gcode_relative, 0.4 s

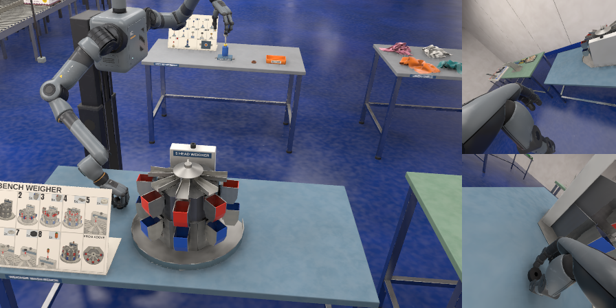R 227 -534 740, -1 1 -100, 99 14 -1, 12, tips 15 26 125, 25 66 126, 6 44 75, -13 40 66. L 469 281 1313, 1 1 -100, -86 51 0, 69, tips 17 -4 124, 27 -89 125, 6 -89 125, -13 -40 67. Base. Camera 924 -1870 1865, -15 85 -51, 98 20 5

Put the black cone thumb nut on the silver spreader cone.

T1 G91 G1 X2.6 Y3.0 Z12.8 A0.0 B0.0 C0.0 S0.0
T1 M100 (thumb) 2.2 11.7 -2.6
T1 M100 (index) 0.0 -11.2 -3.8
T1 M100 (middle) 0.0 0.1 -4.3
T1 M100 (ring) 0.0 0.1 -5.2
T2 G91 G1 X0.0 Y0.0 Z0.0 A0.0 B0.0 C0.0 S69.4
